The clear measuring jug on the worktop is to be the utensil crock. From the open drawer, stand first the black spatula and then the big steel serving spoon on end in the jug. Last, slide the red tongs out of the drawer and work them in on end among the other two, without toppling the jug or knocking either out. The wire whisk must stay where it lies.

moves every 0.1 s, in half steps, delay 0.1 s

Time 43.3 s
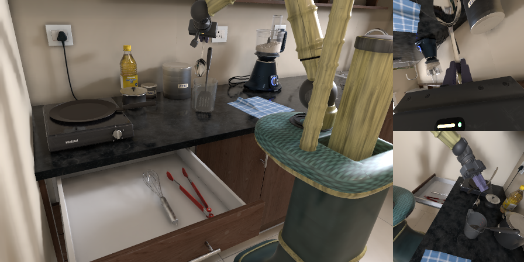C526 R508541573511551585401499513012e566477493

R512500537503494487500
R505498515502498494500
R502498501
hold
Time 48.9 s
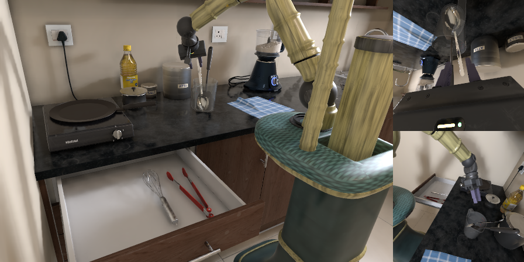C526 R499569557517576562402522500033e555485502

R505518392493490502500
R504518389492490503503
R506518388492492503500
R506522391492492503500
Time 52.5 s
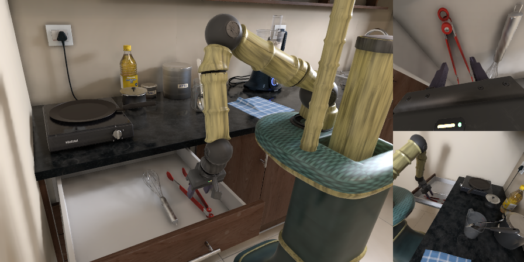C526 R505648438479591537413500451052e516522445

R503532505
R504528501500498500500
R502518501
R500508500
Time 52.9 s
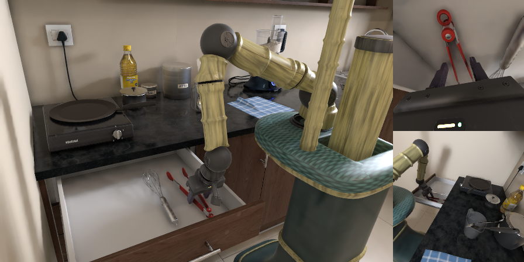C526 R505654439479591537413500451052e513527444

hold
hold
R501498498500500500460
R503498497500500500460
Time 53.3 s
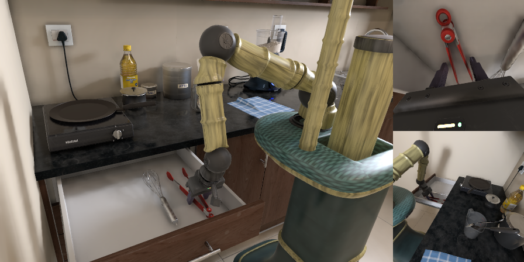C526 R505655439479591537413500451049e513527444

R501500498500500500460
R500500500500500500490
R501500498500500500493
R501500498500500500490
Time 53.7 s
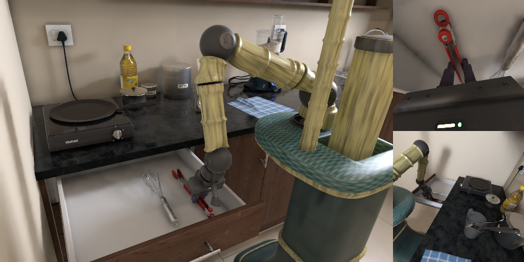C526 R505654439479591537413500451020e513527444

R500500500498500499490
R500500500500500500493
R500500500500500500493
R500500500500500500494
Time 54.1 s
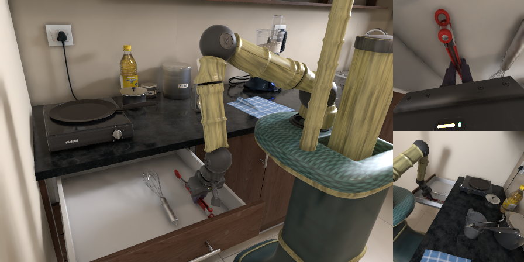C526 R505655439479591536413500451013e513527444

hold
hold
hold
hold
hold
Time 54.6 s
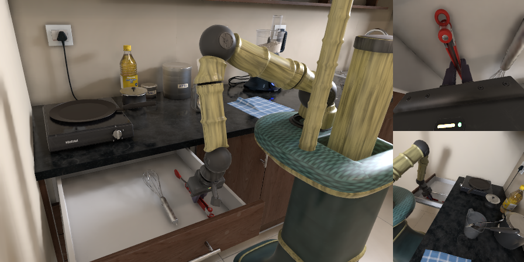C526 R505655439479591536413500451013e513527445

hold
hold
hold
hold
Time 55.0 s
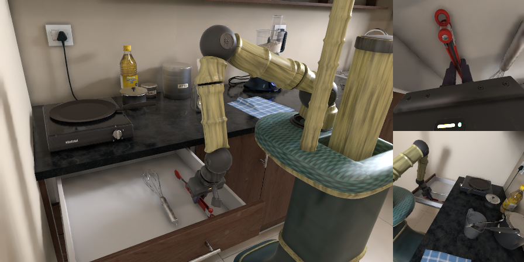C526 R505655438479591536413500450013e513527444

R499500507
R498500511
hold
hold
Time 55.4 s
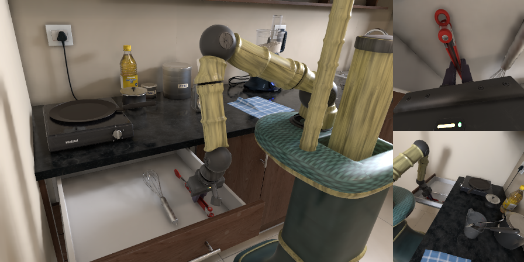C526 R505655440479591536413500451013e513527445

R500500500
hold
hold
R502490494
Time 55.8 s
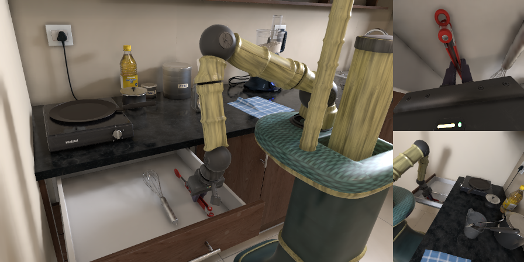C526 R505655440479591536413500451013e513527445

R508472485
R512444481500502500500
R512416481500504503500
R506400487500504503500
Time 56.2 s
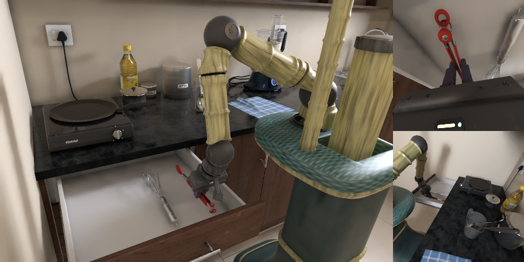C526 R507643436479591536412499452013e518517445

R502394494500506506500
R500390503499508507500
R501390508498512509500
R498396520498518514500e573420529
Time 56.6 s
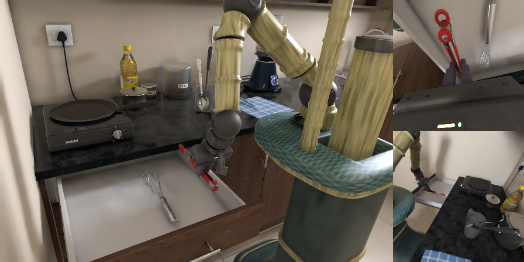C526 R507619436477590536410494458013e531498452

R499406528497524519500e577428525
R499418534494528522500
R501430535494530522500
R501436535494530522500
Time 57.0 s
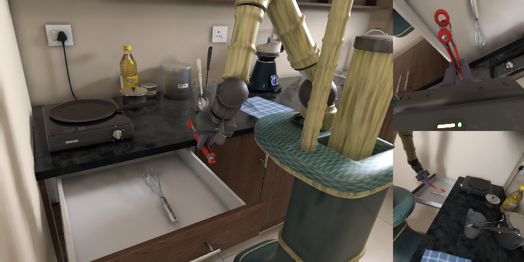C526 R507601443471588538405478477013e547484458

R498440541493530523500
R497440546493530523500
R500440545493528523500
R501440544493528523500
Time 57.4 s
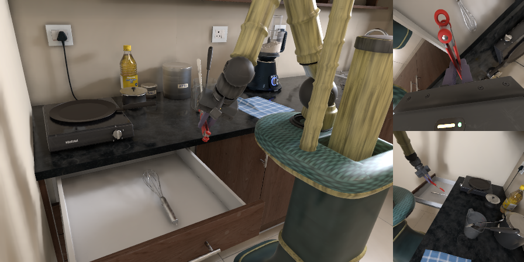C526 R507588452465585540408461500013e562476462

R502442547493528523500
R500444551493528523500
R502448552490528523500
R502450555490528523500
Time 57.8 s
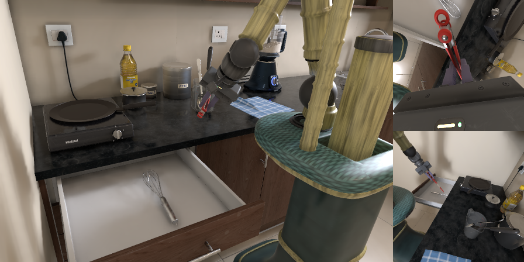C526 R507576463459581542418447522013e577470466

R502450561489526525500
R504452562489526525500
R504454565489524525500
R501456568487524523500
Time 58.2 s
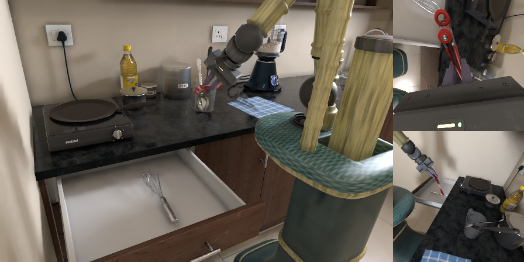C526 R507567476453577543433437540013e588468467

R501456568487524523500
R503454566489526525500
R504454568489526525500
R503458569486524525500
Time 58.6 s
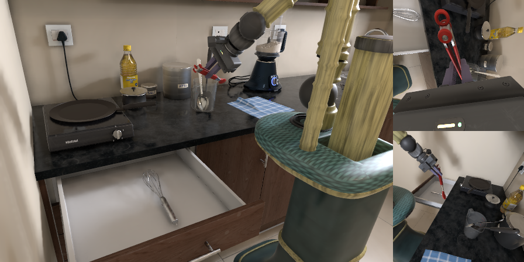C526 R507556493447572545458432560013e602468466

R503460572486524525500
R503462572486524525500
R503464572486524525500
R503466572484522524500
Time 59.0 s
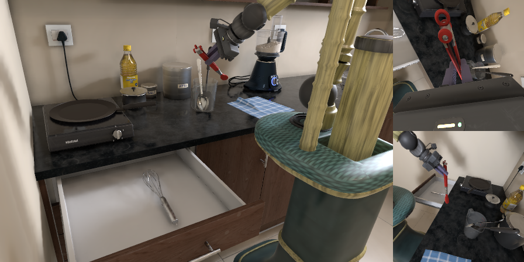C526 R508549506443567546480433572013e607468465

R503470572483522525500
R504472571483522525500
R506472569483520525500
R504476568483518525500
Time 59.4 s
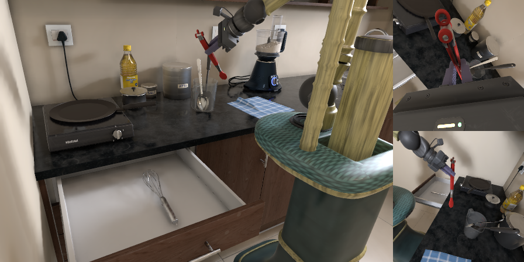C526 R508542524437562547507444582013e607468465

R503482566484516521500
R504482559487516518500e477498501
R505484549488514516500e473498495
R503486542490512515500e476500497
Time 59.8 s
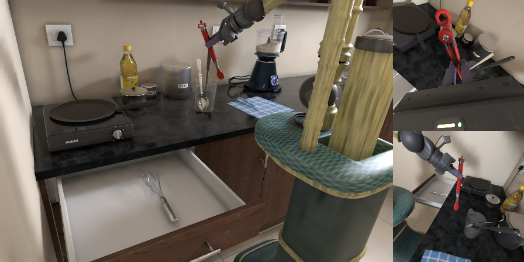C526 R509539537434557548525456586013e602468466

R501488538491510513500
R501486544491512516500
R502484558487514521500
R506486569482516524500
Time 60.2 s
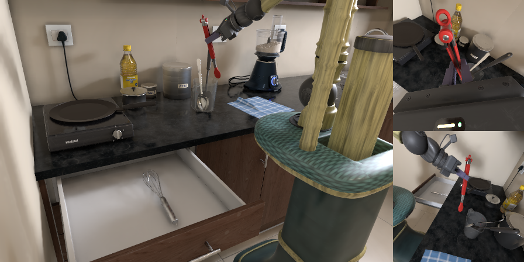C526 R508537546432554549536465587013e599468468

R505488573479518527500
R503496575479518527500
R503500569482516524500
R502500561484512521500
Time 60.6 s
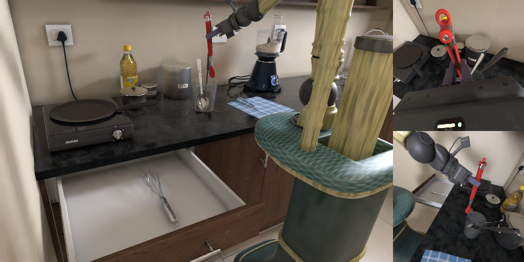C526 R509536564428547551553490584013e592468479

R503500548487510518500
R501502533491506513500
R502500515496504507500
hold
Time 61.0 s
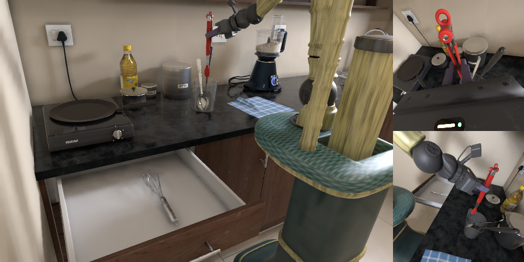C526 R509536572426544551557502582013e590470485

hold
R500498500
R500504500500498500500
R500518497500490500500
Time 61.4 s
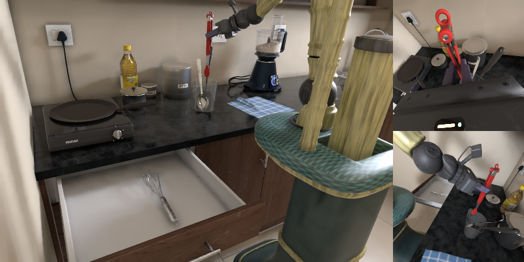C526 R509536572426544551558502582013e590469485

R499534492500480500500
R498550490499470502500
R498564496496466502500
R499572502496470499500
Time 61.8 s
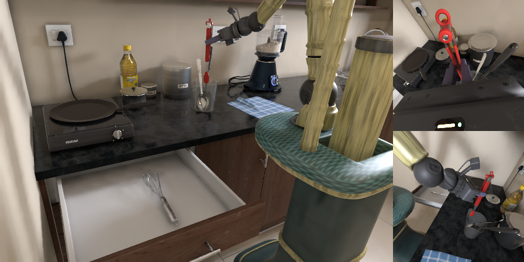C526 R509547570417544534540503592013e586472495

R497568503496478499500
R496562505496488499500
R496556507494496498500
R496550507493500496500
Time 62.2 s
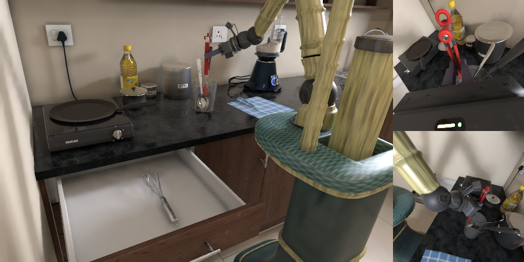C526 R508561572414546524530506595013e582478508

R498544506494500498500
R496536505496500499500
R499524502
R500508497498500499500
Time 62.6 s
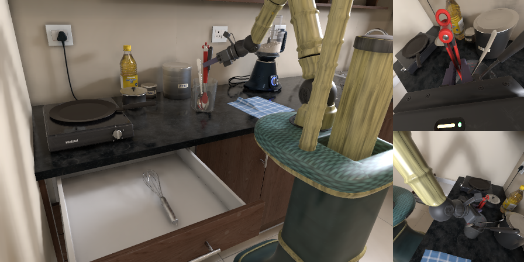C526 R507570573415548522530509595013e579481514

hold
hold
hold
hold
hold
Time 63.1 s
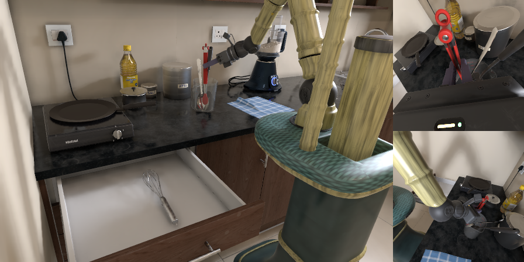C526 R507570573415549522530509595013e579481514

R500498497
R500498494
hold
hold
hold
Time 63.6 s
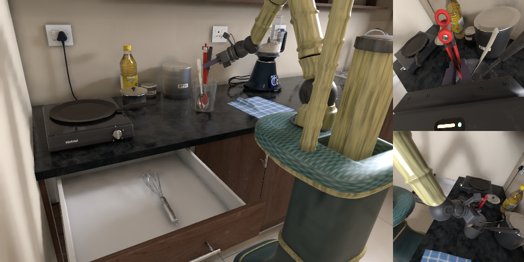C526 R507570573415549522530509595013e579481514

R501500498
R501504498
R501508498
R503510497
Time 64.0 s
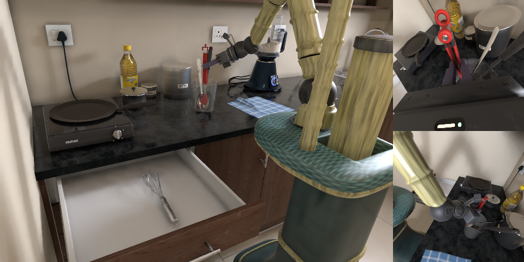C526 R507571572415548522530509595013e578481514

R501512498
R502512501
R502510501
R502510501
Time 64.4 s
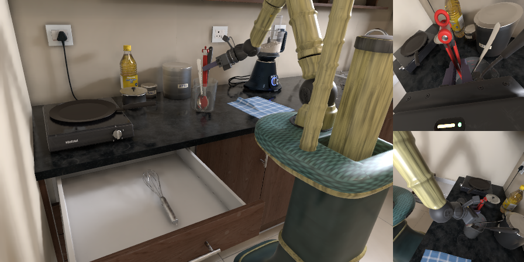C526 R507573572415548522530509595013e578482516

R502510501
R501510498
R500510497
R500498500
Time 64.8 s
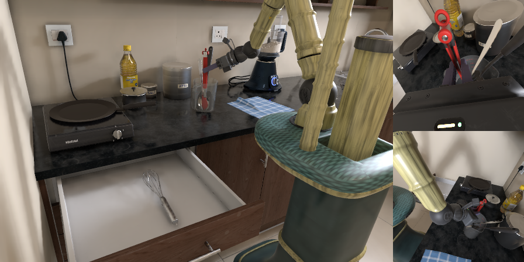C526 R507575573415548522530509595013e577483518

R500498500
hold
R501498496
hold
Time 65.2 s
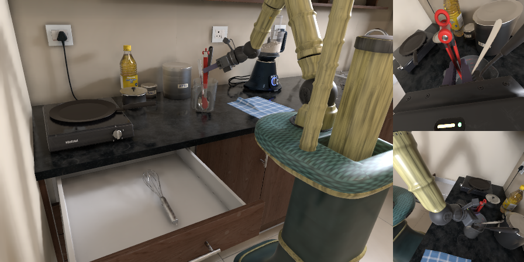C526 R508575573415548522530509595013e577483517

hold
R498498499500500500519
R497498497
hold
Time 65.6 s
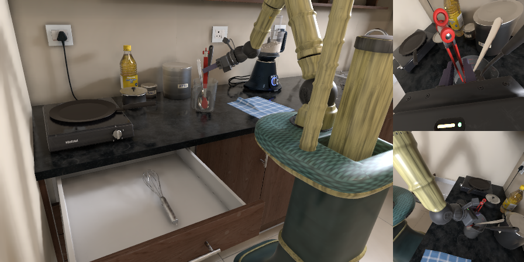C526 R507575573415549522530509595031e577483517

R501500498
R503500500500500500521
hold
R502500501
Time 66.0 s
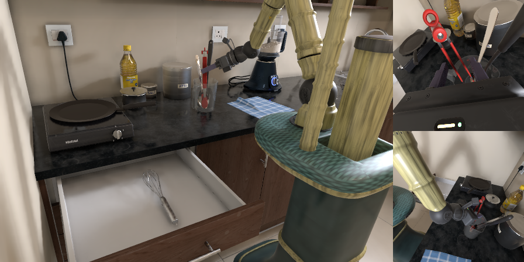C526 R507575572415549522530509595053e577483517

hold
R502498501
R515490495
R536478486
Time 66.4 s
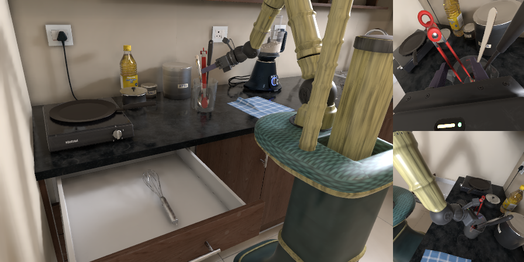C526 R508575573415549522530509595053e578483517

R561464479
R575458481
R581456481
R585456479
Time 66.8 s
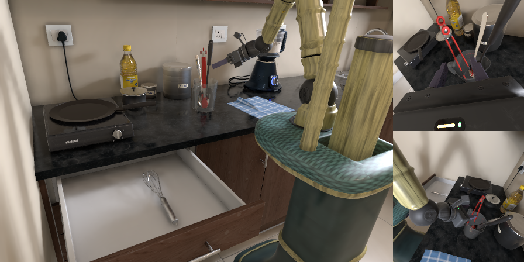C526 R521567569415548522530508595053e584478510

R581460478499498502500
R575464478
R561472482
R546480484
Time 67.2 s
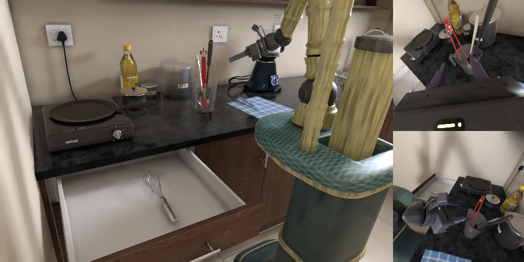C526 R540558564415548522530509595053e594472498

R526488491
R508496497
hold
hold
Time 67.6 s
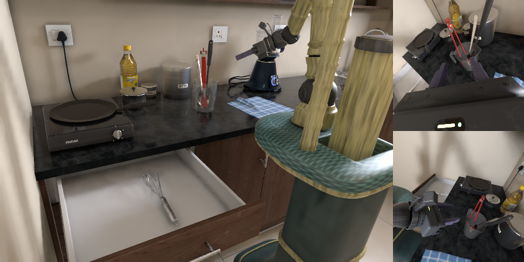C526 R543557563415548522529509595053e596471496

hold
R501498498
hold
R500500500
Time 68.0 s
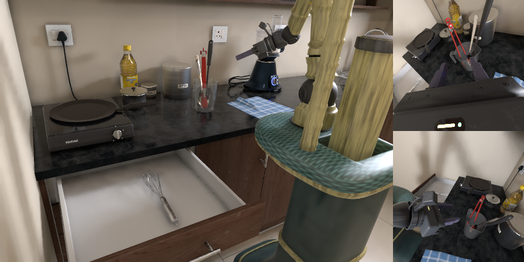C526 R544557563415548522530509595053e596471496

hold
hold
hold
hold
hold
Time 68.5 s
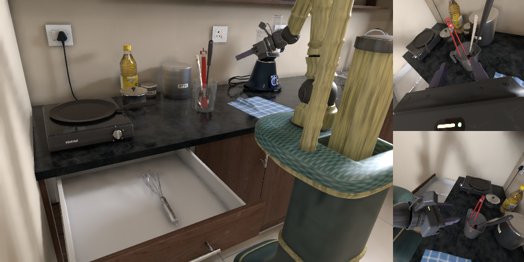C526 R543557563415548522529509595053e596471496

hold
hold
hold
hold
hold
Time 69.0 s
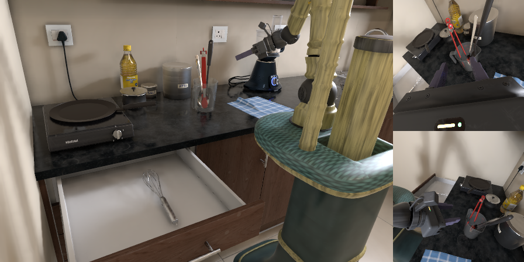C526 R543557563415548521529509595053e596471496

R501498498
R502500501
R503500503
hold
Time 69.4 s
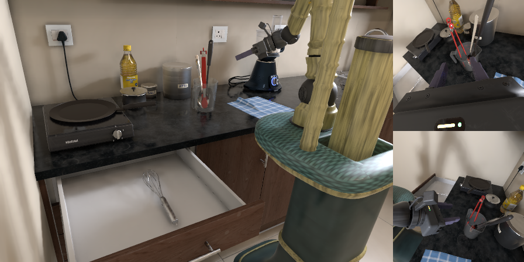C526 R543557563415548522529509595053e596471496

hold
hold
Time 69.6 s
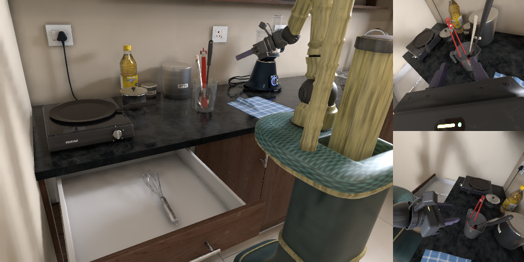C526 R544557563415548522529509595053e596471496

hold
hold
hold
hold
R498498496
done
